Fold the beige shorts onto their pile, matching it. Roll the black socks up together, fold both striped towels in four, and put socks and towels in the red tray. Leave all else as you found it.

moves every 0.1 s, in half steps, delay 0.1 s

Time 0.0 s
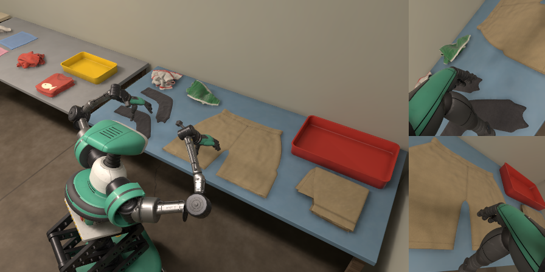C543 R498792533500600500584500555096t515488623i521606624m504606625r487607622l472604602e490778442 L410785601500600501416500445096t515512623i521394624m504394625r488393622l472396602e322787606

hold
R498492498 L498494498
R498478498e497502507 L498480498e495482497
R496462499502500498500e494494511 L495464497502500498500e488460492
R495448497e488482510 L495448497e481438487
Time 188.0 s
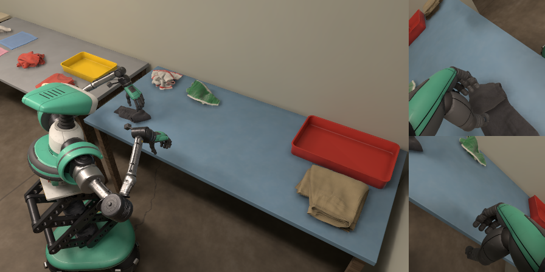C543 R441782530500600500555500583040t515519624i521574625m504575626r488575622l472577609e412762432 L392800640490599505423489563053t515487625i521419625m504419625r488419621l472416610e304785651

L534514473507514515500
L528516476507514515500
L521518484507514513500
L514518489506512511500
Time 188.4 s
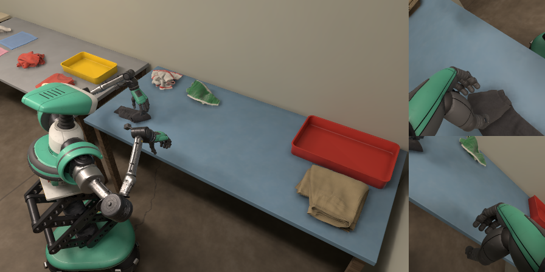C543 R441782530500600500555500583040t515519624i521574625m504575626r488575622l472577609e412762432 L399803635480597512431478569054t515488625i521419625m504419625r488419621l472416610e318787650

L509522492
L505528495
L501534496
L500536498
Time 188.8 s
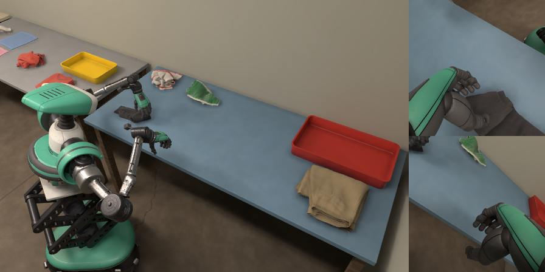C543 R441782530500600500555500583040t515519624i521574625m504575626r488575622l472577609e412762432 L400808634477596514435474572054t515488625i521419625m504419625r488419621l472416610e322788649

L500532498
L500528498
L500522498
L500518500
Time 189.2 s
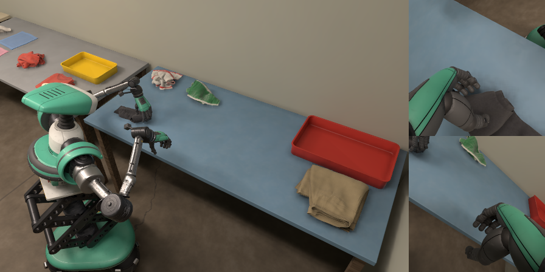C543 R441782530500600500555500583040t515519624i521574625m504575626r488575622l472577609e412762432 L400815634477596514435474571054t515488625i521419625m504419625r488419621l472416610e320791648

L500512500
L500510500
hold
hold
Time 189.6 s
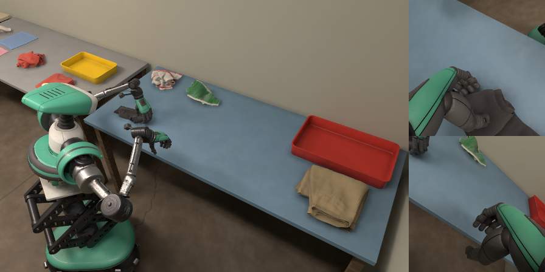C543 R441781530500600500555500583040t515519624i521574625m504575626r488575622l472577609e412762432 L401817634478596514435474571053t515488625i521419625m504420625r488419621l472416610e320792648

hold
Lt500497500i500501500l500499500
L496502503t500493500i500505500m500504501r500505500l500503500
L495504505
L495504505t500495500i500505500m500505500r500505500
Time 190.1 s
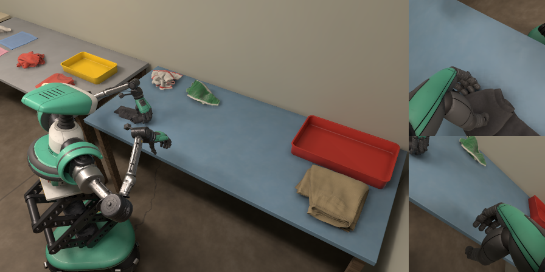C543 R441782530500600500555500583040t515519624i521574625m504575626r488575622l472577609e412762432 L400817634478596514435474572047t515484625i521422625m504422625r488421621l473418610e320792648

L495504505t500496500i500505500m500505500r500505500l500503500
L493504505t500496500i500505500m500505500r500505500l500503500
L493502505t500496500i500505500m500505500r500505500l500503500
L495502505t500495500i500505500m500505500r500504500l500503500
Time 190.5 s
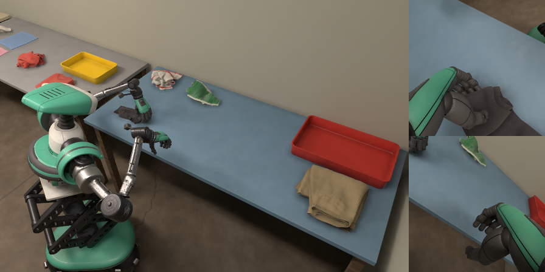C543 R441782530500600500555500583040t515519624i521574625m504575626r488575622l472577609e412762432 L399818635478596514435474571037t515480625i521428625m504428625r488427621l472422610e318792648

L495502505t500495500i500505500m500505500r500504500l500503500
L495502505t500495500i500505500m500505500r500504500l500503500
L495502505t500494500i500505500m500505500r500504500l500503500
L495504505500502500500t500494500i500506500m500505500r500504500l500504500
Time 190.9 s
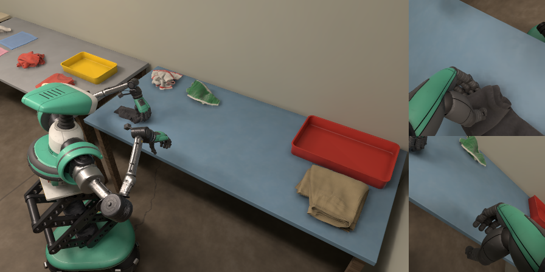C543 R441782530500600500555500583040t515519624i521574625m504575626r488575622l472577609e412762432 L399818636477596515435474571026t515475625i521434626m504434625r488432621l472425610e318791648

L495504505t500494500i500506500m500505500r500504500l500504500
L495504507t500494500i500506500m500505500r500504500l500504500
L495504507t500493500i500507500m500505500r500504500l500505500
L495506507t500492499i500507499m500505500r500504500l500505500
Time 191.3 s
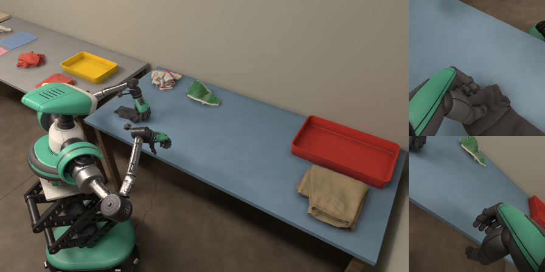C543 R441781530500600500555500583040t515519624i521574625m504575626r488575622l472577609e412762432 L398818637478596515436474572016t515470625i521440626m504440626r488437621l472430610e317791649

L493506505t500496499i500509499m500506500r500505500l500506500
L493508507i500509499m500506500r500505500l500506500
L493508507i500509498m500507499r500505500l500506500
L493508507i500508498m500507499r500505500l500506500
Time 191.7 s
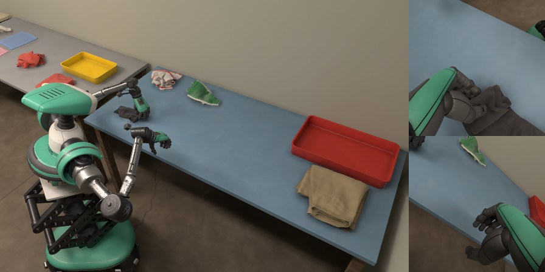C543 R441782530500600500555500583040t515519624i521574625m504575626r488575622l472577609e412762432 L397818638478596515436474572010t516470625i522446627m504445626r488443622l472438610e316791649

L493508507i499504499m500507499r500505500l500506500
Lt499493499m500502499r500506500l500508499
Lt500486497i499507498m500503498r500507500l500508499
Lt500481495i499510497m500504497
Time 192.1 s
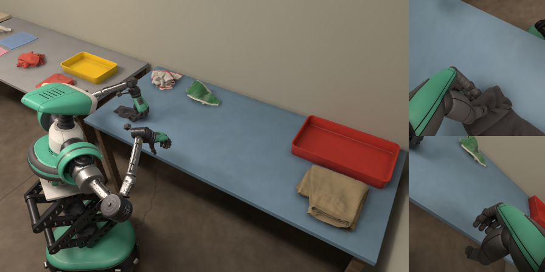C543 R441782530500600500555500583040t515519624i521574625m504575626r488575622l472577609e412762432 L396818638478596515436474572009t516472626i521448626m504448626r488449622l472447609e315791649

Lt501478493i499511495m500506497l501503500
hold
hold
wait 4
L497496505493498493500
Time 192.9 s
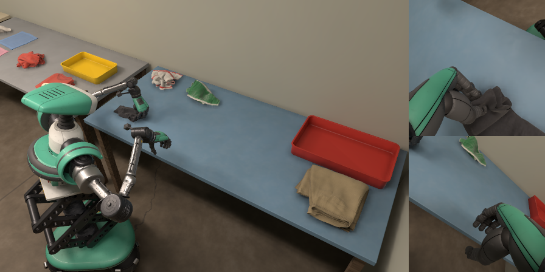C543 R441781530500600500555500583040t515519624i521574625m504575626r488575622l472577609e412762432 L396818638478596515436474572006t516471625i521451625m503450625r487452622l473451609e315791649

L497484507487496486500
L495476507483494483500e464492505
L493474507483494483500
L491474508483494483500
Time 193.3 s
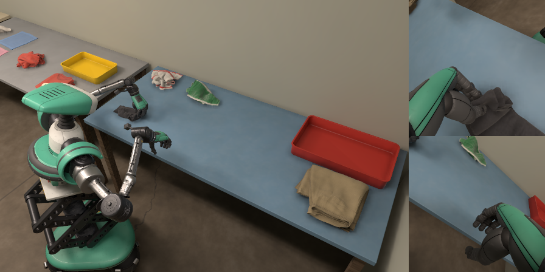C543 R441781530500600500555500583040t515519624i521574625m504575626r488575622l472577609e412762432 L396815639485599507432485572005t515470625i521451625m503449626r487452622l473451609e311791649

L491478506482494481500
L491480508484494481500
L491482508484494483500
L489484508484494483500
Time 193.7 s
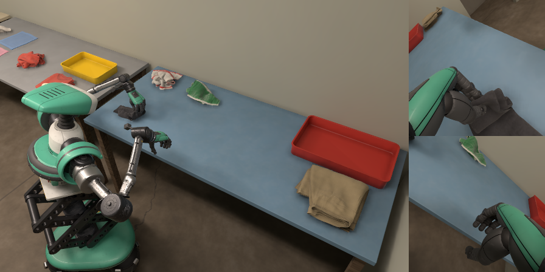C543 R441781530500600500555500583040t515519624i521574625m504575626r488575622l472577609e412762432 L395810640498600495428502570005t515470625i521451625m503449626r487452622l473451609e304790650

L487484507484492483500
L485486509484492483500
L483486509484492483500
L482490512486492482500
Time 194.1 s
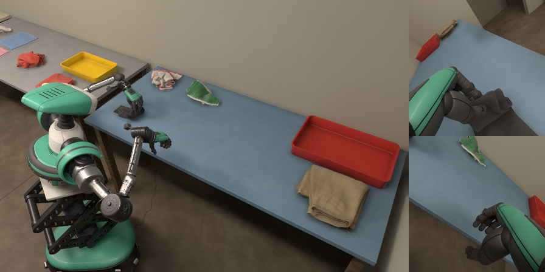C543 R441781530500600500555500583040t515519624i521574625m504575626r488575622l472577609e412762432 L393807641511598485426518565005t515470625i521451625m503449626r487452622l473451609e295789649

L480492510486492482500
L480494510486492482500
L480496510486492482500
L480500512486492482500
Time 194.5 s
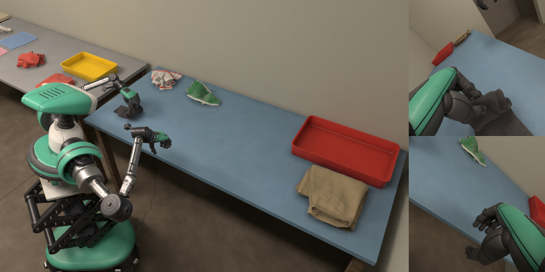C543 R441781530500600500555500583040t515519624i521574625m504575626r488575622l472577609e412762432 L389805643524594477426533559005t515470625i521451625m503449626r487452622l473451609e286787647

L478504512488492482500
L478506512490492481500
L476508513491492483500
L476510513489492484500
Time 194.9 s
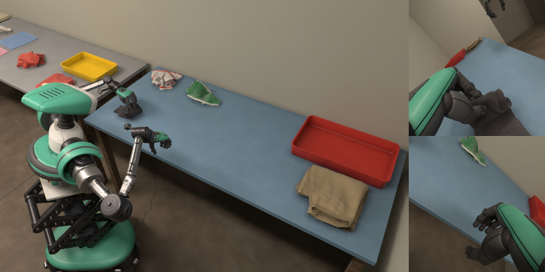C543 R441781530500600500555500583040t515519624i521574625m504575626r488575622l472577609e412762432 L386806645537588472428547552005t515470625i521451625m503449626r487452622l473451609e277789643

L474512515491492483500
L474514515491492483500t502479494
L474514515491492485500
L483512509494496491500
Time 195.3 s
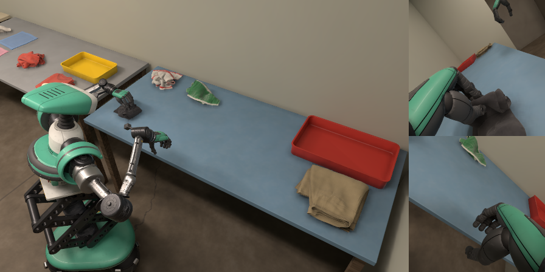C543 R441781530500600500555500583040t515519624i521574625m504575626r488575622l472577609e412762432 L381808648549581468432558544005t515470625i521451625m503449626r487452622l473451609e273797636

L494506503497498496500
L500500500
hold
hold
hold
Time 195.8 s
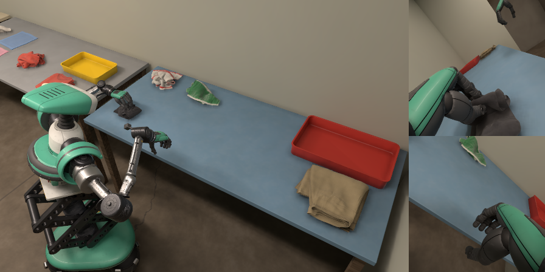C543 R441781530500600500555500583040t515519624i521574625m504575626r488575622l472577609e412762432 L380809649552579468433561542005t515470625i521451625m503449626r487452622l473451609e272801633

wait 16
L500500500502500502500
L500500500503500504500t502485496i500503499m501501499r500496500l499495501
L498498500503500506500t501496498i500491501m501491500r499487500l498487501
L496498501503500507500t500505499i500482501m501488498r500483501l499481501
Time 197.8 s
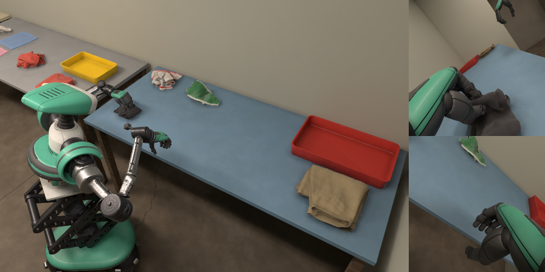C543 R441782530500600500555500583040t515519624i521574625m504575626r488575622l472577609e412762432 L380809649551580468432560542005t515470625i521451625m503448626r487451622l472450609e272800634

L496498501505500507500t500507500i500481500m500486499r500482500l500486500
L494500503505500507500t500508500i500486497m500489500r501490499
L494498503505500507500t500503500i500493499l501495499
L493498505503500507500i500499500m500498500e494482509
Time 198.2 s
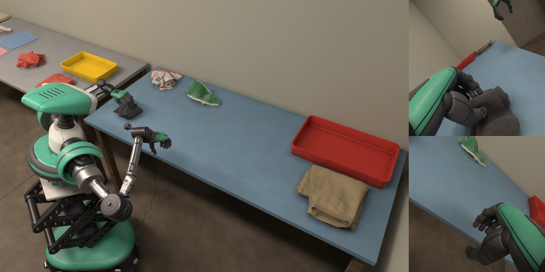C543 R441782530500600500555500583040t515519624i521574625m504575626r488575622l472577609e412762432 L379809649547583471429555544028t515475625i521432626m504433625r487431622l472432610e271798635

L493498505503500506500e496482509
L493500505503500506500
L493498503505500505500
L493500503505500507500
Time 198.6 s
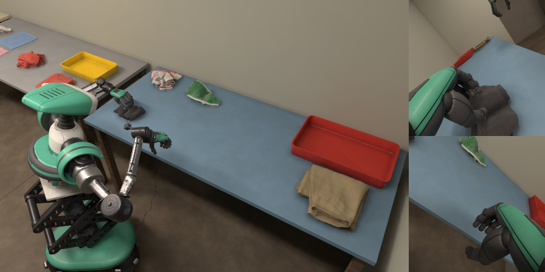C543 R441781530500600500555500583040t515519624i521574625m504575626r488575622l472577609e412762432 L377809651543586473427551546031t515476624i521431626m504431625r488431622l472428609e270795636

L491498506506500509500
L491500506507500513500
L487500507509500515500
L483500509509500515500
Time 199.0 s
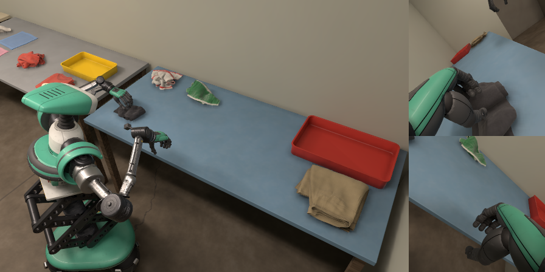C543 R441782530500600500555500583040t515519624i521574625m504575626r488575622l472577609e412762432 L376809652538590477424544547030t515476624i521431626m504431625r488431622l472428609e269792637

L482498512509500515500
L482498512509500515500
L482500512511502516500
L483500509511500516500
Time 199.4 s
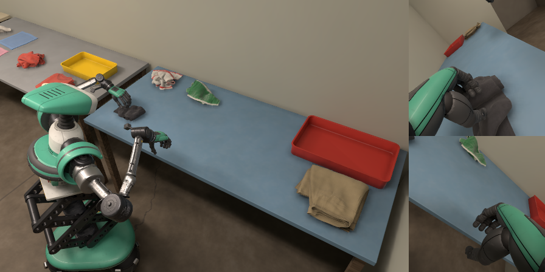C543 R441782530500600500555500583040t515519624i521574625m504575626r488575622l472577609e412762432 L372809654528594482420533550030t515476624i521431626m504431625r488431622l472428609e269788639

L485500509509500517500
L489498506509500515500
L494496503509500515500
L500492500509500513500
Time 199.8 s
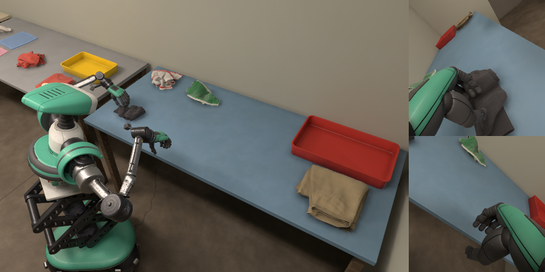C543 R441782530500600500555500583040t515519624i521574625m504575626r488575622l472577609e412762432 L369810656518598489417521552030t515476624i521431626m504431625r488431622l472428609e269784640

L502482498509500513500
L502474498508500511500
L502464500506500511500
L502458500506500511500
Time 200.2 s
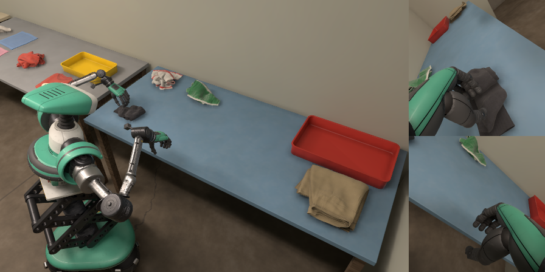C543 R441782530500600500555500583040t515519624i521574625m504575626r488575622l472577609e412762432 L368807656509599495416510553030t515476624i521431626m504431625r488431622l472428609e270779643

L502452500506500511500
L502452498506500511500
L502468500503500507500
hold
